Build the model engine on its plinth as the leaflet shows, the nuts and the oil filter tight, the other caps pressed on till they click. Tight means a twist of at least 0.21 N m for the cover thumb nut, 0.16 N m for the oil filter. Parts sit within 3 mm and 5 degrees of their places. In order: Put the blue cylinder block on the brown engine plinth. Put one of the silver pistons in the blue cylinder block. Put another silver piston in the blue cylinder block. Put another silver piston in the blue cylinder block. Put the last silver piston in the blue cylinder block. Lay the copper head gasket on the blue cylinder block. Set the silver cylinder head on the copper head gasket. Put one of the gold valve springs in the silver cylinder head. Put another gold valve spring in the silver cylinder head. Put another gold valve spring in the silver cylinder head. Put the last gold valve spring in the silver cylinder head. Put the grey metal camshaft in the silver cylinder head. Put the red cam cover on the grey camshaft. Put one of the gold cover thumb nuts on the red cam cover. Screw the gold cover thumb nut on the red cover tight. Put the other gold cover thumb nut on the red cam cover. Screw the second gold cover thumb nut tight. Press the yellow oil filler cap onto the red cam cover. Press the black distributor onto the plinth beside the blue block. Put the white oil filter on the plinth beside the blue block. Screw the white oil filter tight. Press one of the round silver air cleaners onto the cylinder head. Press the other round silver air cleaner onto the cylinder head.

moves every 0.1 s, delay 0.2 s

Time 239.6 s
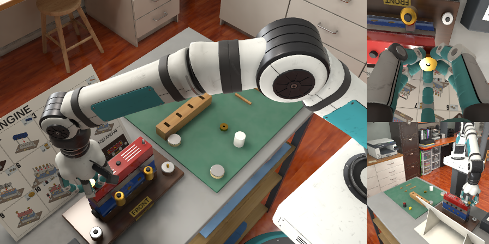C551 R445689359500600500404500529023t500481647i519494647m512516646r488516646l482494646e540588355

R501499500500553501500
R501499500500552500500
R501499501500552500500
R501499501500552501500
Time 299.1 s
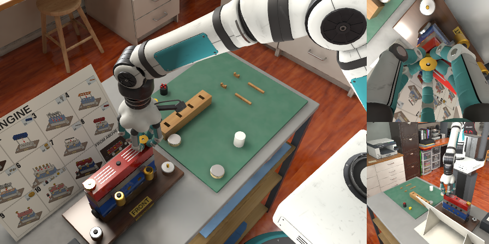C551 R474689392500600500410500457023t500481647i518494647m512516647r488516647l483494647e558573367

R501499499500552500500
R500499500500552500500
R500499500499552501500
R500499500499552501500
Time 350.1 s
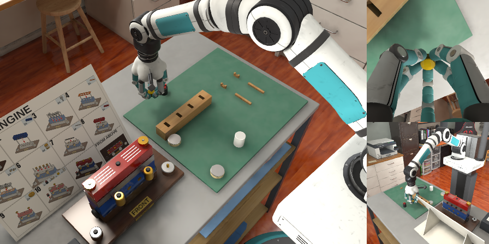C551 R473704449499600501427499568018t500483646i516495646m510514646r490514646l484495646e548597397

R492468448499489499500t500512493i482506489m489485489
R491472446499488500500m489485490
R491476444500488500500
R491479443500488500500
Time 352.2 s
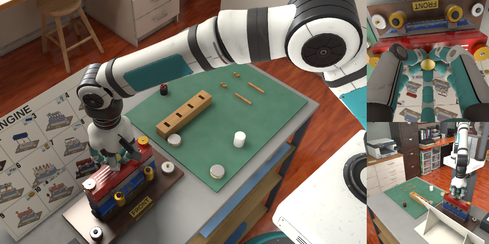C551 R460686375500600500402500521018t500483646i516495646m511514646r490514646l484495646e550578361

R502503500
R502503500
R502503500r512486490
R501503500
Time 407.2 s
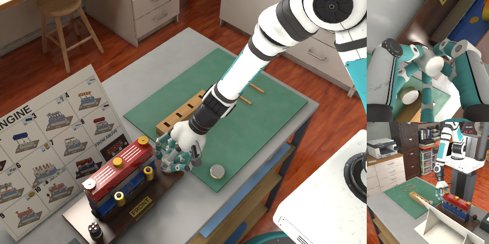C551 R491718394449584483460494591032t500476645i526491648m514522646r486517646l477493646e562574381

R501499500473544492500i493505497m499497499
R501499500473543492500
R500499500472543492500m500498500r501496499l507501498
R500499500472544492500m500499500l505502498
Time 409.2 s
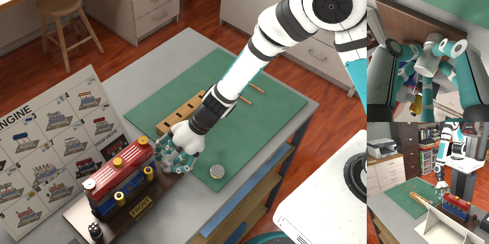C551 R491718394449584483529498404036t500474646i525492647m517521646r483520648l473492648e562574381

R501499500527456510500t500498500m501501500
R501499500527456510500l499500500
R502499500527456509500i501499500m499499500r499501500
R502499500527456509500m499500500r499502500l500499500
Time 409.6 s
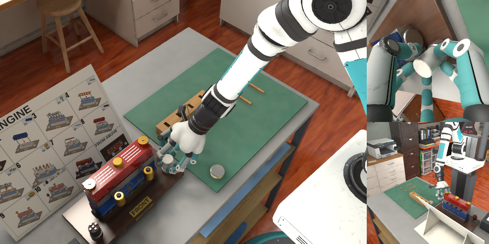C551 R491718394448584482577536448040t500472646i526493646m518522646r482521647l472492647e562574381

R501499500527456510500i501499501r500502500
R501499500527457510500
R502499500527457509500
R502499500527456509500l501500500
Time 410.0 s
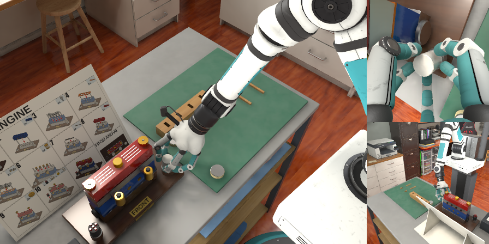C551 R491718394448584483581555522041t500471646i527492647m517522646r482523647l472491647e562574381

R501499500527456509500t500501500
R501499500526456509500
R502499499526456509500
R502499500527457510500r501500500
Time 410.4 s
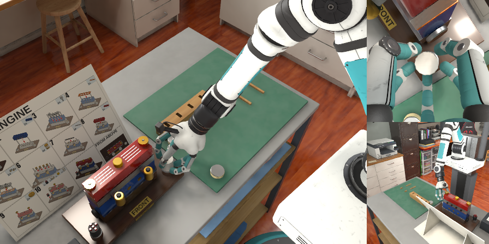C551 R491718394449584482538541583041t500472646i527491647m517522646r482523647l472491647e562574381

R501499500527457510500
R501499500527456509500
R502499500527456509500
R502499500527456509500
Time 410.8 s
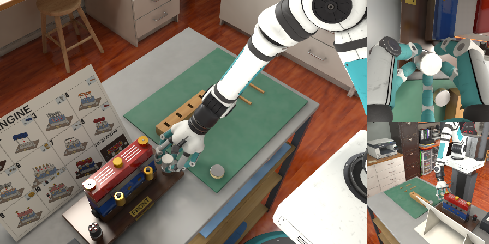C551 R491718394449584483473504596040t500472646i528491647m517522646r483523647l472491647e562574381

R501499500527456509500
R501499499527457510500
R501499499526457510500
R502499500527456509500
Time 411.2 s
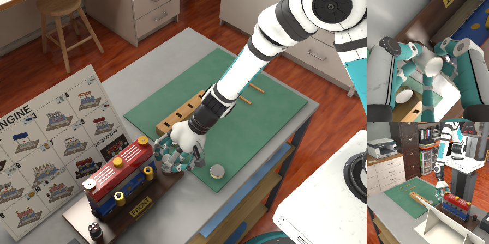C551 R491718394448584483421460546041t500472646i527491647m517523646r483523647l472491647e562574381

R502499500527456509500m499500500
R502499500527457509500t500503500i496501499m500501500r502497499l504501499
R501499500527457509500t500505500i494502499r504495499l506502499
R501499500524460508500i495501500r503496500
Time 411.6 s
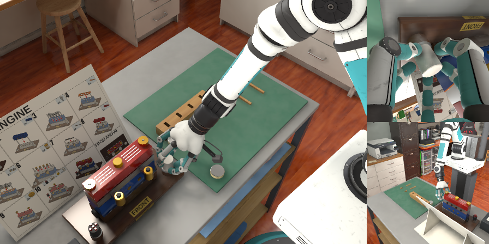C551 R491718394449584483421446471039t500473647i526492647m517523646r484522647l474492647e562574381

R501499500515476505500t500499500i496501500r500501500l505501500
R501499500505492502500i501499500r501501499l504501500
Rt500503499i496500499m498498499r505496498l502501499
Rt500506498i494501497m497496498r506493497l504502497
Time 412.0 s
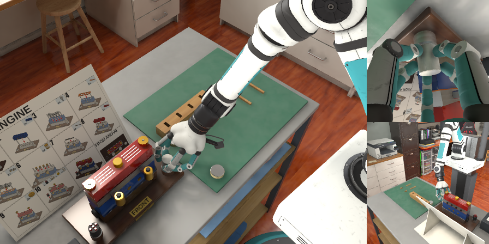C551 R491718394449584482438450440040t500473647i524493647m517524646r483522647l478493647e562574381

hold
hold
R501499499i495501498
R500499499
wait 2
R500499499489518497500
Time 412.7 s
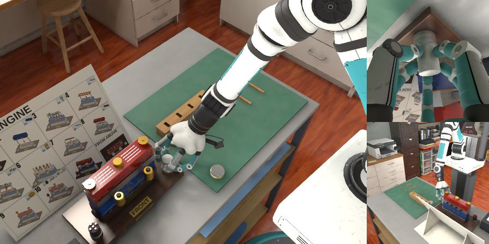C551 R491718394449584482437450441036t500475647i523493646m515521645r484521647l479493646e562574381

R501499499478536493500
R501499499473543492500l503500499
R500499499473544491500
R500499499472545491500
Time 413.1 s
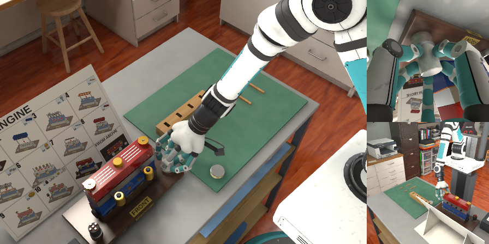C551 R491718394449584483415447495036t500475647i523492646m518522646r486520647l479494645e562574381

R500498499472545491500i496503499m495499499r501496499l502499500
R500499499472544492500
R500499499472544492500i496504498m494498498r500498500l504498500
R500500499472544491500m495496497
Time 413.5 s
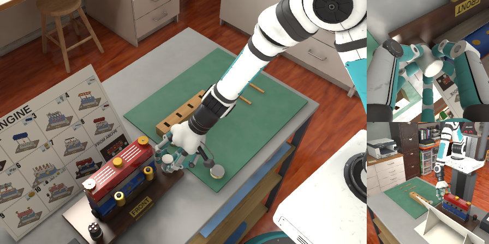C551 R491718394449584483430471566034t500476646i524491648m516523646r486518646l476495646e562574381

R499500499472544491500l506497499
R499499499472544492500t500502499i494505496m498496498r501499499
R500498499472545492500m500498500
R500498500472545491500r502497499
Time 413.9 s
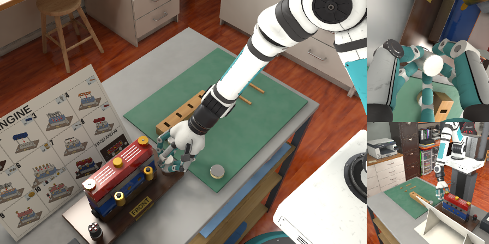C551 R491718394449584483477506597032t500477646i525491648m513521644r485519647l475493647e562574381

R500499500472544491500m501500501l507500497
R500499500473544492500m500499500r500494499l507501497
R500499500473545492500
R500499500472545492500r500492498l504501498
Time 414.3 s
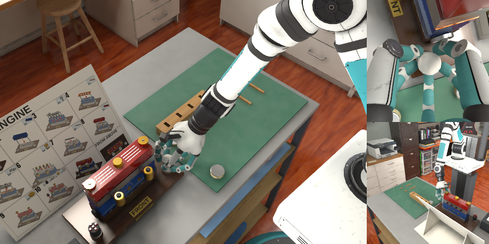C551 R491718394449584483550545574035t500475647i525492647m514520645r486522647l479491646e562574380

R500499500472544492500
R501499500472544492500
R502498500473544492500i495500499l503502499
R502499500473544491500
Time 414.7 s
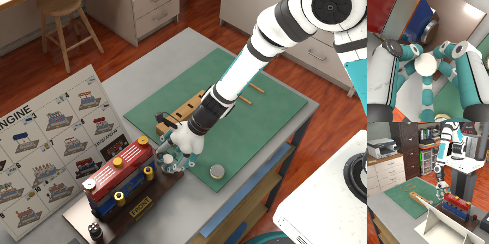C551 R490718393449584483583554516035t500474647i523495646m516520645r483520647l478491646e562574381

R501499500472544491500t500505498i497501499m496501499r503497498l504501498
R501499500474541492500m494501499r502499499l506498498
R501499500484526495500
Rt500503499i497505498m495498498
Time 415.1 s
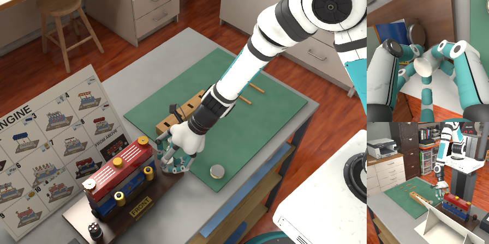C551 R490718394449584482573532440034t500476646i522491646m516522646r485519646l476494647e562574381

hold
hold
R502499499495507499500t500505498i493510496m493493496r503493497l515498493
R502499499491514497500t500509496i488512493m489488493r507488494l521500490
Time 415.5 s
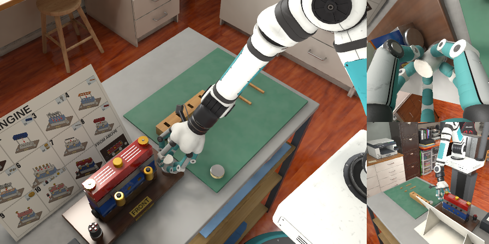C551 R490718394449584483571530436034t500477646i522490646m516522645r485519646l476494647e562574381

R502499500489517497500t500511494i485513490m487486491r509486492l524500487
R502499500489518497500i485515491m488487492
R502499500489518497500t500510495i486516491r507486492l522498489
R502499499489516497500i487517492r507485492l522498489
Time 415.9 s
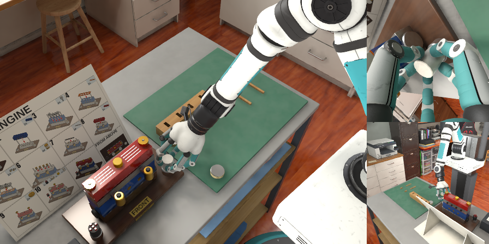C551 R490718394449584483556518419031t500478645i520489645m515521645r487519646l476494647e562574381

R502499499493510498500t500509496i488519492r506484492
Rr505483491l523499488
R502499499498502501500
R502499499498501501500m488488492r504481491l522498488
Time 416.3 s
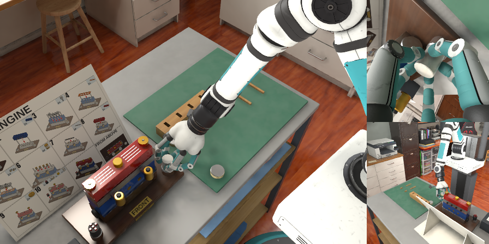C551 R490718394449585484544509411030t500479645i520488645m515520645r488520646l477493647e562574380

R502499499497502500500
R502499499492510499500
R502499499488517498500
R502499499491513498500r504480490
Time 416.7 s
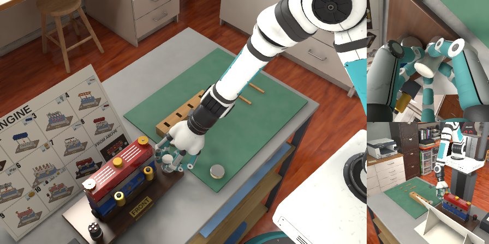C551 R490718394449584483539505408030t500479645i520487645m514520645r487520647l477493647e562574380

R502499498495506499500l522503487
Rr503478489l520508488
hold
R502499498497502501500t500507497l519508489
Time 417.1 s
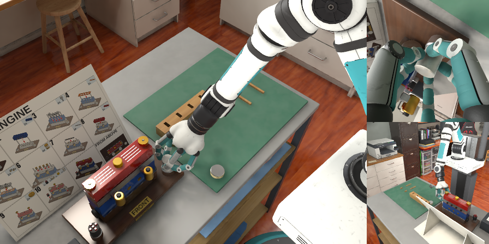C551 R490718394449585484528498404030t500480645i518486645m514520644r487521647l480488646e562574380

R502499498493510499500m488488492l518508490
R502499498488517497500
R501499498490513498500
hold
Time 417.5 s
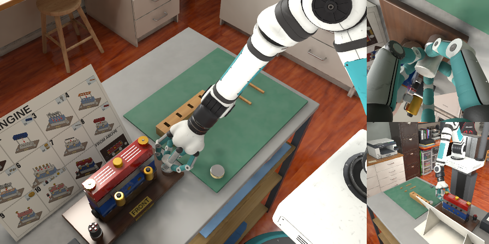C551 R490718394449584483514489402030t500480645i516484644m516518644r488522647l478491646e562574380

Rt500506497i493524493m485491491r502476488l521505488
hold
R501499498497503500500
R501499498492511499500
R501498498488518497500m484492491
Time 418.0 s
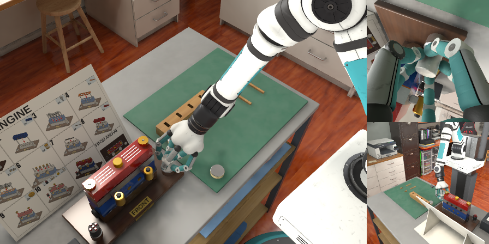C551 R490718394449584483509486401030t500480645i515483644m517517644r488522647l479491646e562574380

R501498498490514498500i495524494m483493492l521506487
Rm483495493
hold
Rm480496493l520503489
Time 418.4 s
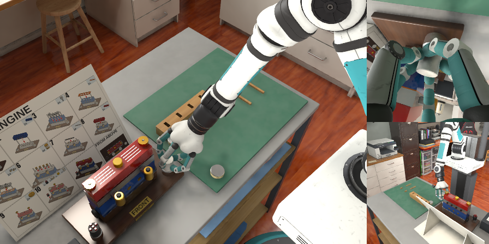C551 R490718394449584483495478403031t500480645i514482643m518516644r487522647l480492645e562574381

R502499500500500500500
hold
hold
hold
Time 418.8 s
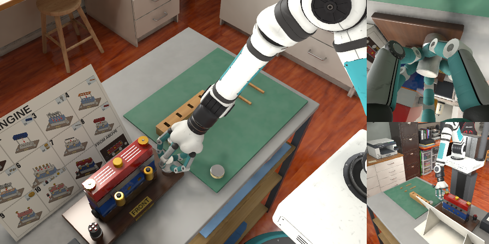C551 R490719394450585484496479402031t500480645i513483643m517517644r486522647l481491645e562574380

R501499500500500500500t500505498i497524495m481496493r505476488l519505489
hold
Rl520506488
Rt500504498
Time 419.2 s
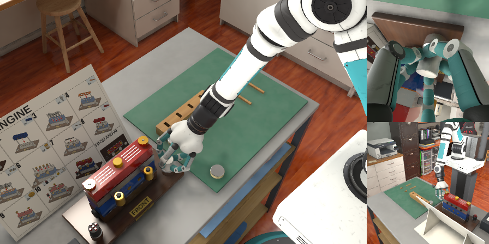C551 R491719395450585484497480402031t500481645i514483643m517518644r486523647l481491645e562574380

Ri497521495m484494493r507477488l518506489
Rt500502499i498510498m493496497r504489495l509503495
Rt500499500i500499500m499500500r500499500l500499500
Ri501500500m500501500r499500500
Rt500499500i501500500r499500500l499500500
Ri501500500m500501500
Rt500498500i502500500m500502500r499501500l499500500
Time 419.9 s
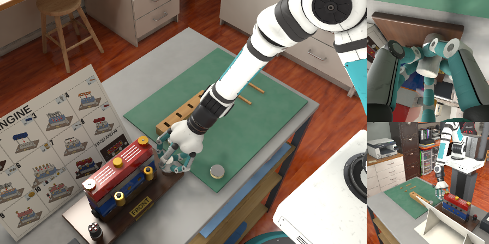C551 R491719394450585484496479402034t500479645i515482644m519518644r485524648l479490646e562574380

Rt500497500i503500500m501503500r498502499l498499499
Rm500503500
Ri502500500r499500500
Rt500497501i506504502m500503501r500499500l497501501
R502499499504492503500t500497501i507506502m499503502r500498500l497501501
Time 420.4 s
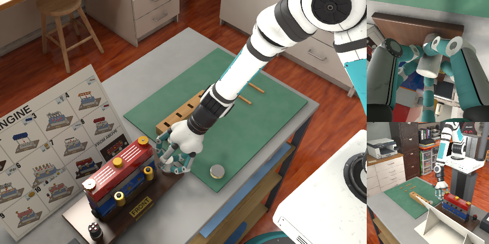C551 R490719394450585484496479402040t500476645i518482644m519522644r483526647l477489645e562574380

R502498497513475507500t500497501i507506502r500498499l497501501
R501498497521463509500m499500501
R501498499524460509500i504504502m500501501r500498500
R501499500525459509500t500503501i502502501m498499501r502496500l503502501
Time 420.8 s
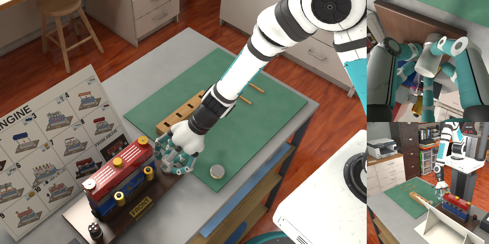C551 R490718394448584482528497404042t500473646i525489646m518524646r483524647l474490646e562574381

R501499500526459509500t500504500m496496500r503496500l506503500
R502499500519470506500t500505500m494493500r503495500l502501500
R502499500508486503500t500505500m500499500r503496500l499500500
R501499500502497501500t500500499r503496500l498501499
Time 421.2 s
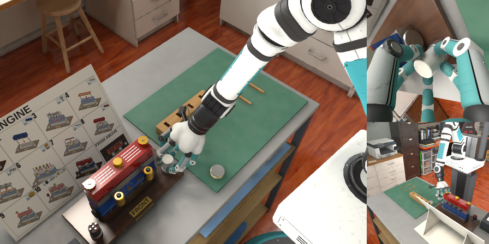C551 R490718394449584483572531438035t500476647i527491647m515523647r486520647l475491647e562574381

R501499500t500505497i492503497m496491496r505494496l510505496
Rt500510494i486505493m491485492r509489492l518506492
R501499500497504499500t500514493i482506491m488482490r511486489l521506490
R501498500493511498500i486505493
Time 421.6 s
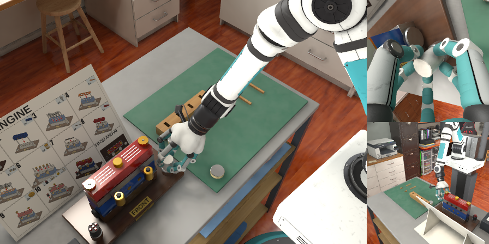C551 R490718393449584483573532440033t500476646i523492645m515523647r487518647l476492647e562574381

R501498501491516498500r510487491
R502498501490517498500m485485490l519503490
R502498501489517497500i488509493m483486490r507485491l520501490
R502498501489517497500m481488490r505484492l520498491
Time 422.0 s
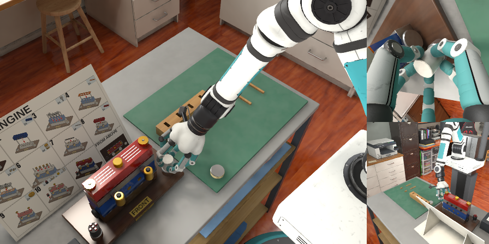C551 R490718393449584483561522424031t500477646i522489645m519520647r490519646l476496646e562574380

R502498500492513498500i490513494r504483492l521495491
R502498500495507500500i491515494m482491491r503482491l522493490
Ri492517494m482492492r501481491l523492490
Ri492519493m481493491l523491489
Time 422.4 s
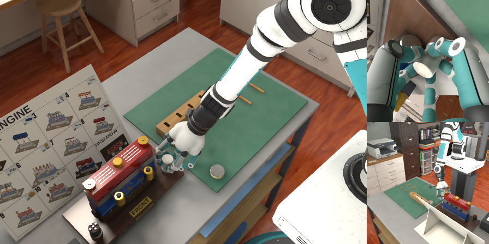C551 R490719393449584483548511413030t500478646i520486644m517518646r491520646l475497647e562574381

Ri492520493m481493492r500480491
R502498500495507499500
R501498500490517497500m482493492r499479491
R502498500490517497500m489490493l523495489
R502498500494509499500m492488493r499477490l517506490
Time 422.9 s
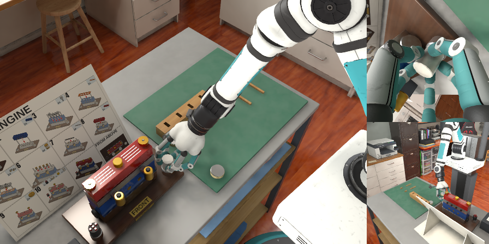C551 R490718394449584483543507410029t500478646i520486644m509522645r491520646l478489647e562574380

Rm493487493l511513493
R501498499498502501500m494486494l509516494
Rm494486493l509517494
Rm495485493l509518494
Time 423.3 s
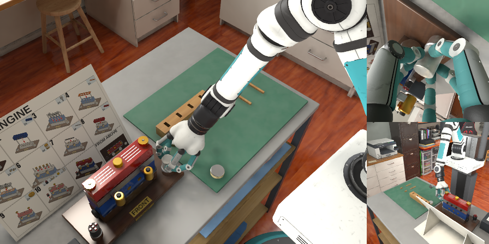C551 R491719394449584483533501406029t500479645i520488644m510521645r491522646l484483644e562574381

Ri493518494m495484493r499475489l509519493
R501498498495507499500m496483493l508520493
R501498498490515497500l508522493
R501498498490515498500t500509496m496483492l508522492
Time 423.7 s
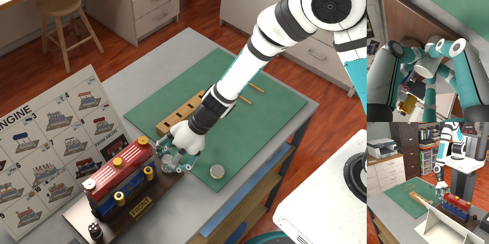C551 R491718394449584483529498404029t500480645i520488644m511521646r492523646l483484645e562574381

R500498498494508499500
hold
Rt501508496l511520491
R500498497499501501500
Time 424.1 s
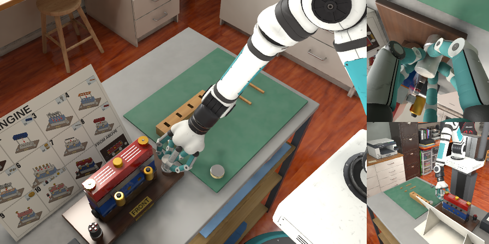C551 R491718394449584483516490402030t500481645i519487644m513520646r494525646l481488646e562574381

R500498497495507500500t501507496m493483491l510521491
R500498497490515498500
R500498497489515497500
R500498497494508499500
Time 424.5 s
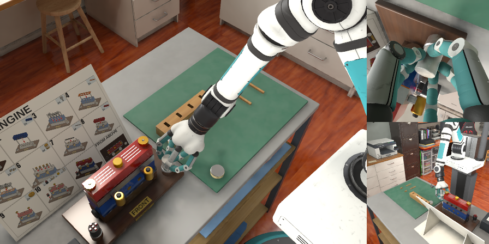C551 R491718394449584483509486401030t500481645i518486644m514520646r495525646l480489646e562574381

R501498497497503500500t501507496m490486491r495472489l512517490
Rt501507497m489487492l513515491
hold
R501499500500500500500t501507497m488487491
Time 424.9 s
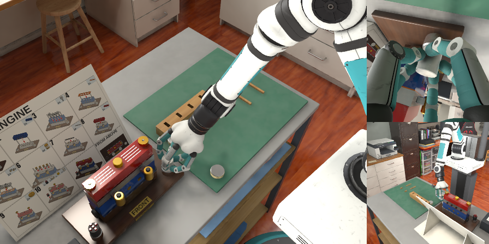C551 R491718394449585483498480402030t500480645i517484644m516518646r495525646l479492646e562574380

hold
hold
R501499499t501507497m488487492
Rt501507497m487487492
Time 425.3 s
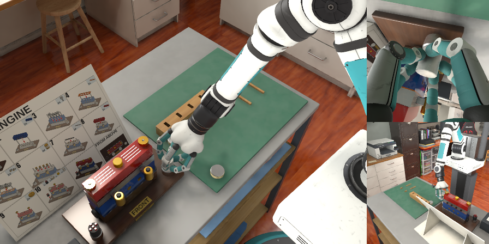C551 R491719394450585484499481402030t500481645i517485644m516519646r495526646l479492646e562574380

R501499500500500500500t501506497
Rt501506497
Rt501506497m487487491
Rt501506497
Rt501504498i497513497m491491495r498480494l510507495
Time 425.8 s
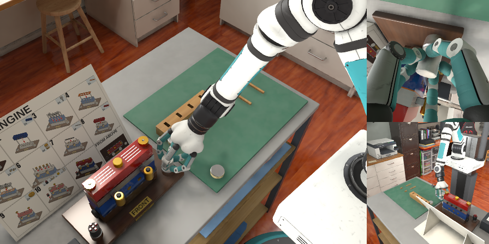C551 R491719395450585484500482402031t500481645i517486644m515520646r494526647l478492646e562574380

Rt500501500i499503500m498498499r500495499l502502499
Rt500499500i501500500m501500500r499500500l499500500
Ri501500500r499500500
Rt500499500i502500500m500501500r499500500
Rt500499500i502500500r499500500l499500500
Rt500496499i504499500m501503499r497502499l497500499
Rl496500499
Rt500498500i501500500m501502500l498500500
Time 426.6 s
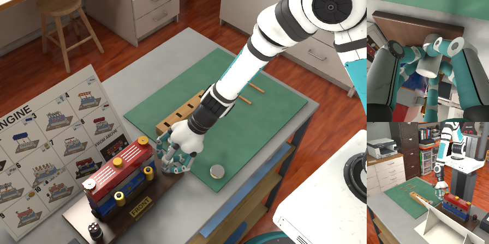C551 R491719395450585484499481402038t500477644i520484644m517523646r492529646l476491646e562574380

Rt500497501i502503501r496498500l498500500
R502499500501496502500t500497502i504505502m499499501r495495501l499500501
R501498498509482505500t500497501i504505502r494495500
R501498497518469508500t500498501i503503501m499499500r496496500
